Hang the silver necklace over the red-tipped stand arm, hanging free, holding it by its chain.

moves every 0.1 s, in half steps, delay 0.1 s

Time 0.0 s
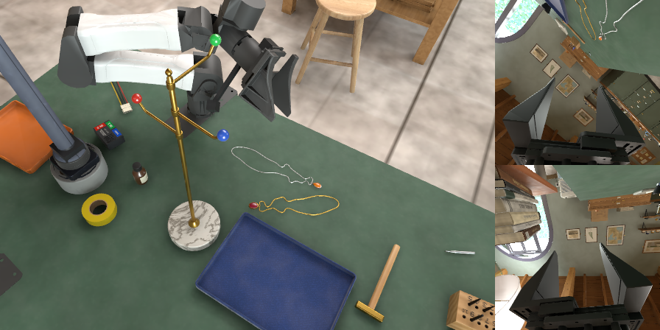C555 R445641243582517445554510583075 L523642375568524431553550569075

hold
L498502495504500505500
L498506486511502513494
L494514472525504526500
L488522462538506535489
L480532460550508542500
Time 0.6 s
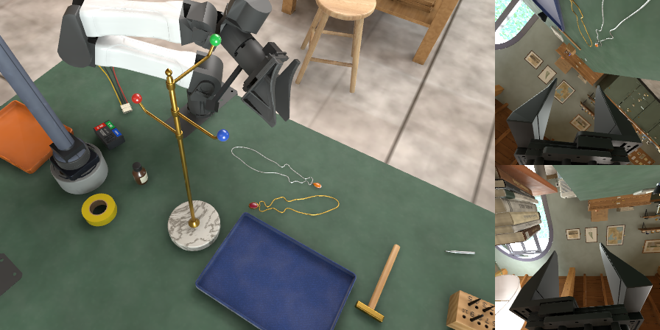C555 R445641243582517445554510583075 L522645371563540433548548573058

L472542467559512542489
L464546479562516541500
L456546489565522540490
L453542500563526539500
L453540507560528540493
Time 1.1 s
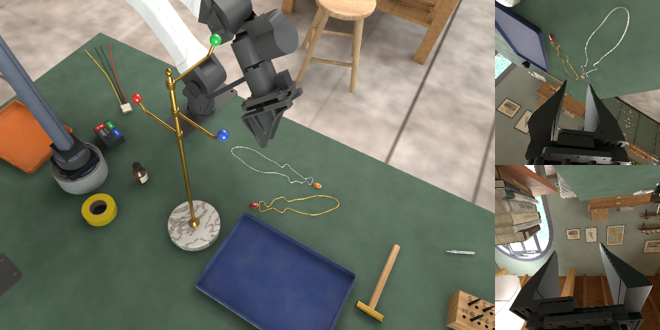C555 R445641243582517445554510583075 L515654366537581454547527584037

L452538514559528542500
L454534515559528542500
L457532514560528540500
L460532513561526538500
L466528509552524534500
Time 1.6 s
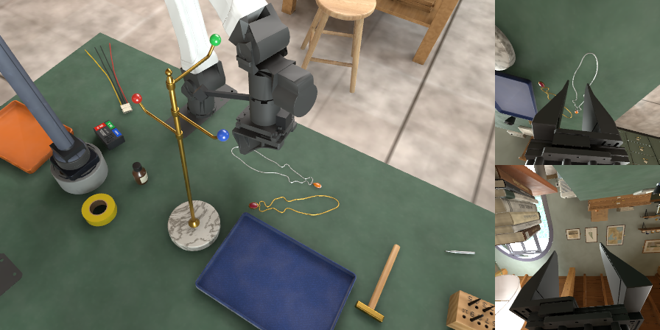C555 R445641243582517445554510583075 L505662369502599490558507581030

L476520508541518526500
L487512504528512516500
L496506500514508507500
hold
hold
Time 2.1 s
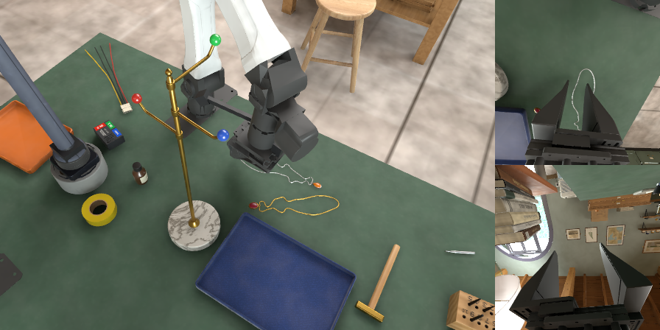C555 R445641243582517445554510583075 L501665370489599509564500577030

L501502498502504501500
L496514503500510504500
L491526504499514506500
L487536507498516508500
L486540511500514509500
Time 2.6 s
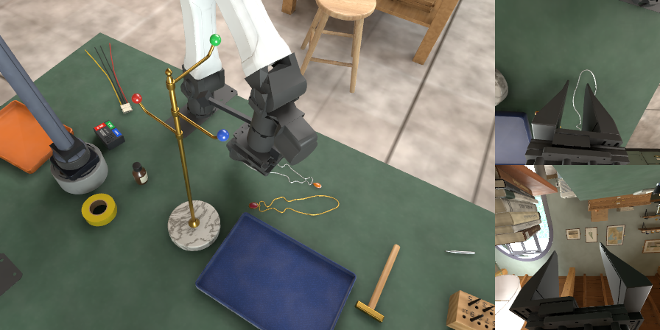C555 R445641243582517445554510583075 L500668370488599509568502573030

L491536509501510507500
L495530504
hold
L495520504501504503476
hold
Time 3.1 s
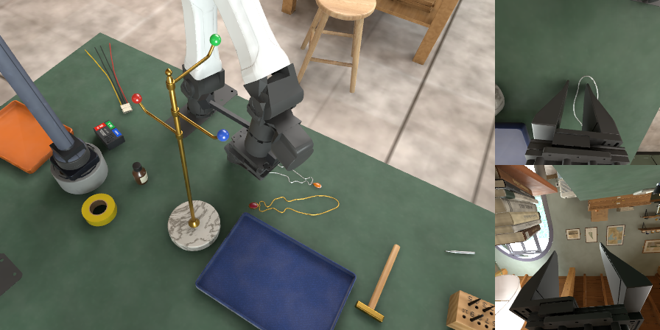C555 R445641243582517445554510583075 L501671372488599511571501570018

L488520496499500506500
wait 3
L488520496499500506495
hold
L491510495498502504500
L496492495496506500500
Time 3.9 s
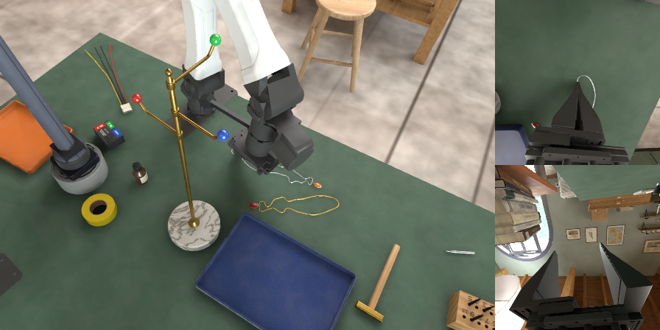C555 R445641243582517445554510583075 L501671372488599511572501570000

L501470494490512493500
L509446491484520487500
L515424485477526484500
L516412481472530485500
L515408483470532484500
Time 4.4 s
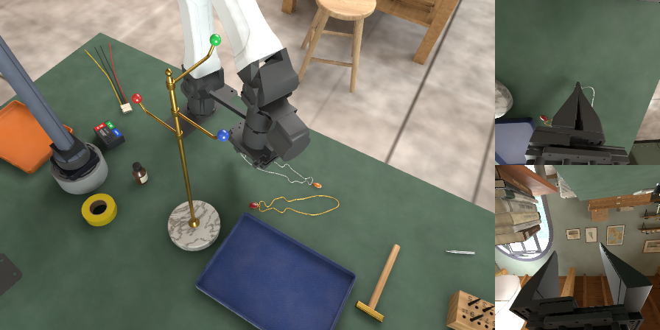C555 R445641243582517445554510583075 L501663371495600504579502561000

L512408490469534486500
L508408493470534484500
L505408491470536484500
L501408489471536483500
L499406488472536481500
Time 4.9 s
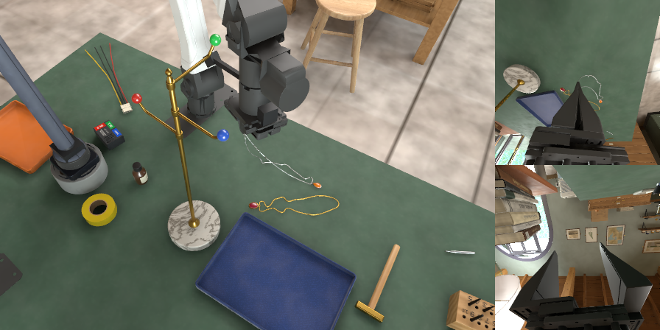C555 R445641243582517445554510583075 L504645369504598483592503539000

L495408488473536482500
L490408488474536480500
L484410487477536479500
L475408487478536477500
L469410486478536477500
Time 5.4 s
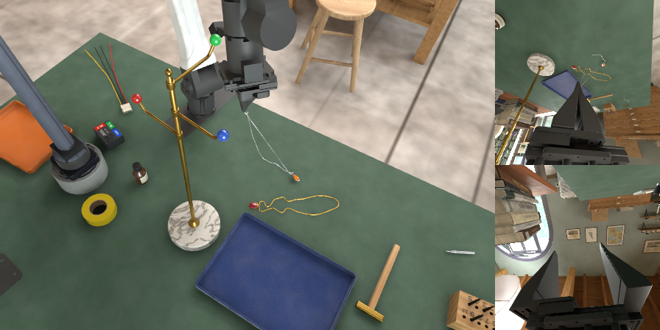C555 R445641243582517445554510583075 L503626366511592464599494515000

L463414485480538478500
L456418484481538479500
L453424487481538479500
L447430484483538480500
L444438482485538481500
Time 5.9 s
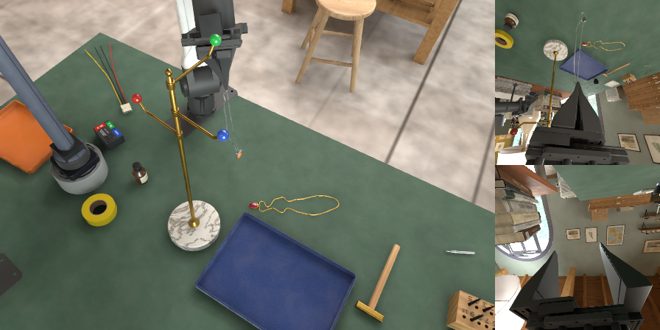C555 R445641243582517445554510583075 L494610362512584448597479489000

L439444478487538482500
L438450477489540483500
L433452472489540483500
L429456468487538482500
L425460466485538481500
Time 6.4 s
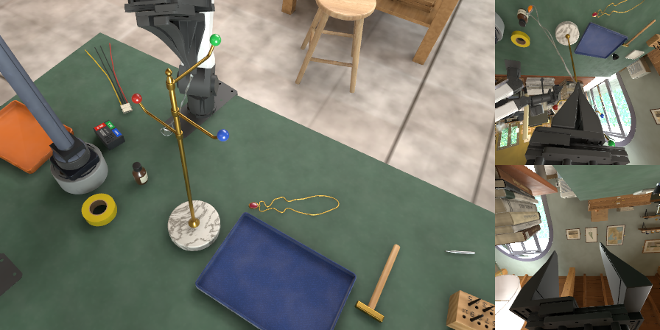C555 R445641243582517445554510583075 L481599356505578437587465464000

L424464463486538479500
L427468462486536479500
L433472461488532480500
L445476463489528483500
L461480471492520489500
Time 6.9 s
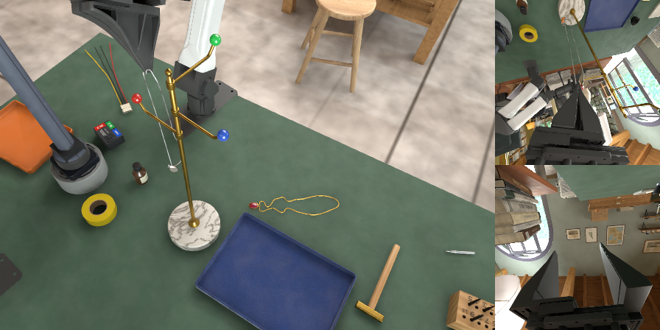C555 R445641243582517445554510583075 L466593349499572431568450447000

L475484478495512493500
L487488486
hold
L497494494496502500500
hold
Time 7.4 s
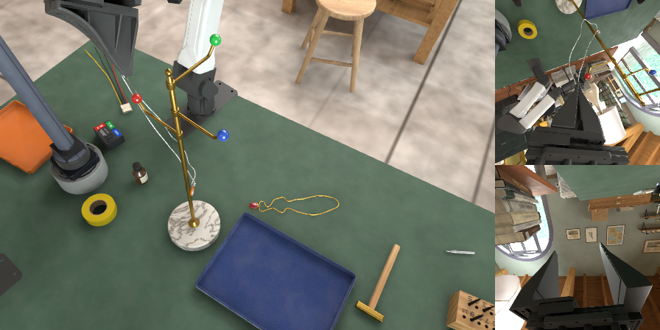C555 R445641243582517445554510583075 L462592346497571430562446443000

hold
hold
hold
hold
hold
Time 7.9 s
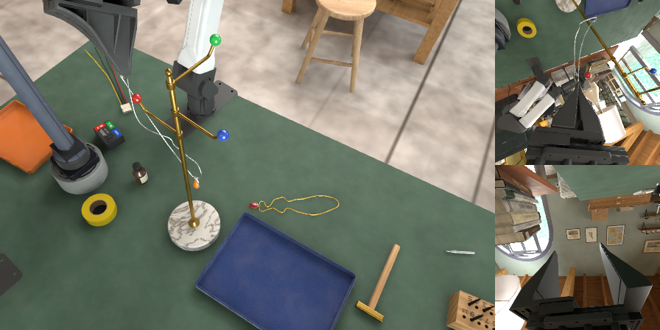C555 R445641243582517445554510583075 L462591346497571429562446443000

hold
hold
hold
hold
hold
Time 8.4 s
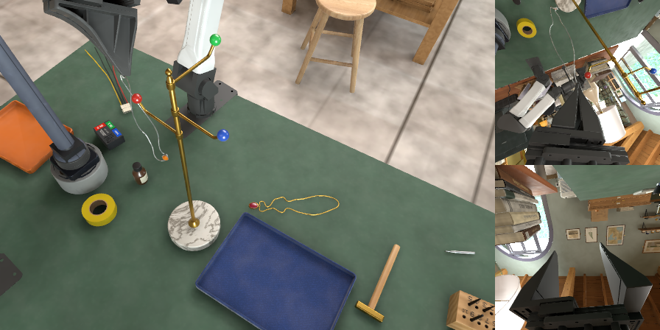C555 R445641243582517445554510583075 L462591346497571429562446443000

hold
hold
hold
hold
hold
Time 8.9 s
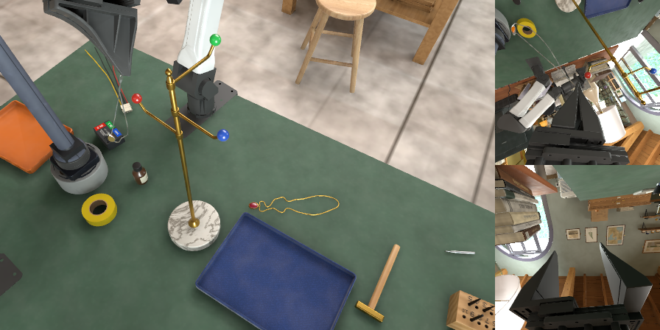C555 R445641243582517445554510583075 L462591346497571429562446443000

hold
hold
hold
hold
hold
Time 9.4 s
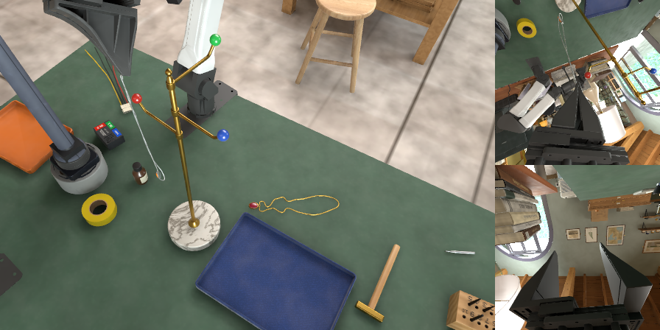C555 R445641243582517445554510583075 L462591346497571429562446443000

hold
hold
hold
hold
hold
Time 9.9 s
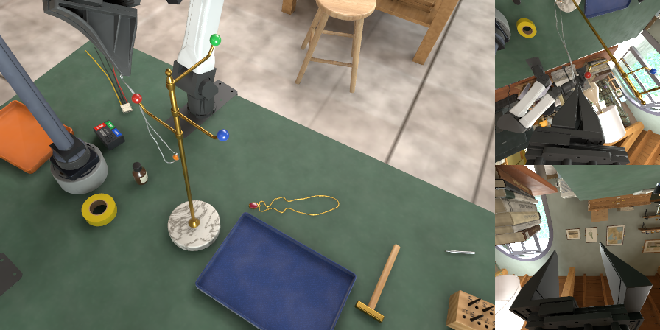C555 R445641243582517445554510583075 L462591346497571429562446443000

hold
hold
hold
hold
hold
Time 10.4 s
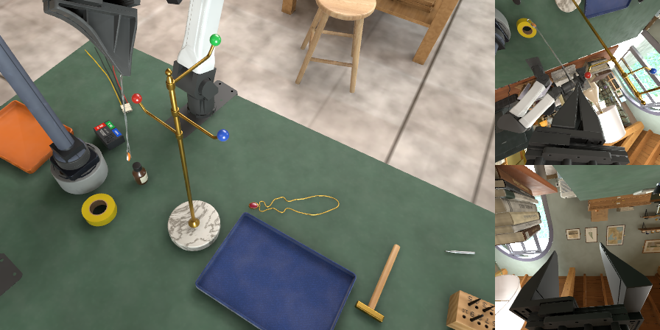C555 R445641243582517445554510583075 L462591346497571429562446443000

hold
hold
hold
hold
hold
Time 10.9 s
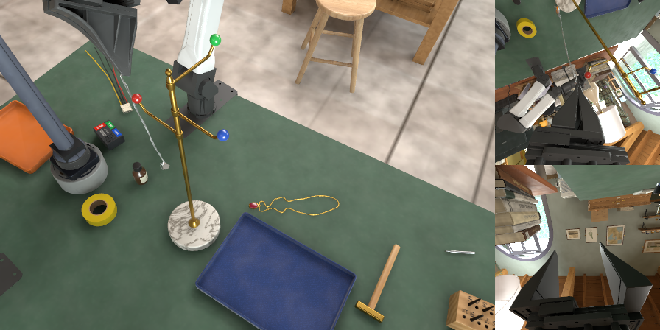C555 R445641243582517445554510583075 L462591346497571429562446443000

hold
hold
hold
hold
hold
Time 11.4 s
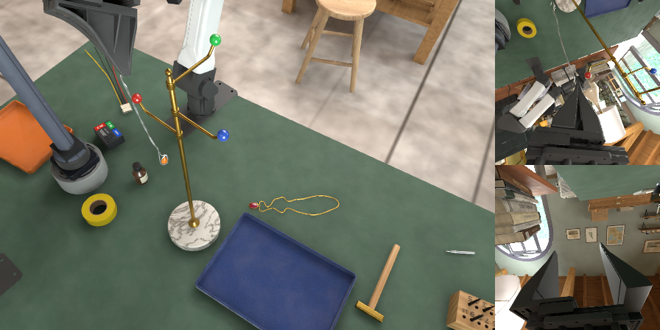C555 R445641243582517445554510583075 L462591346497571429562446443000

hold
hold
hold
hold
hold
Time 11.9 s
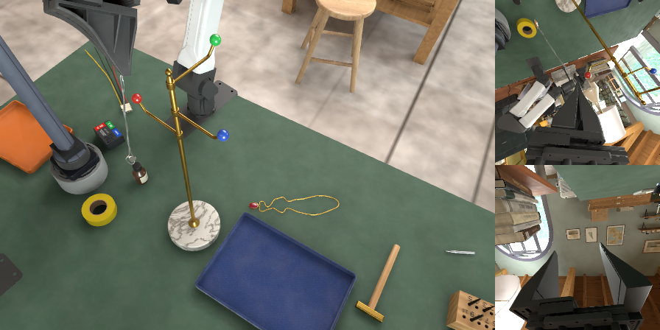C555 R445641243582517445554510583075 L462591346497571429562446443000

hold
hold
hold
hold
hold
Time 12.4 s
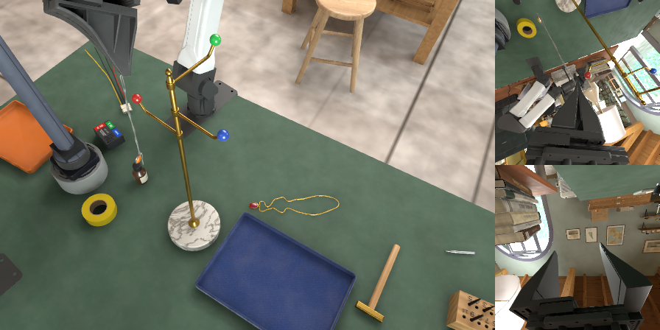C555 R445641243582517445554510583075 L462591346497571429562446443000

hold
hold
hold
hold
hold
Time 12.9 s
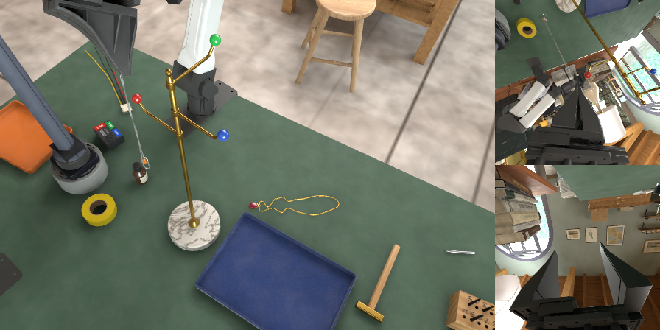C555 R445641243582517445554510583075 L462591346497571429562446443000

hold
hold
hold
hold
hold
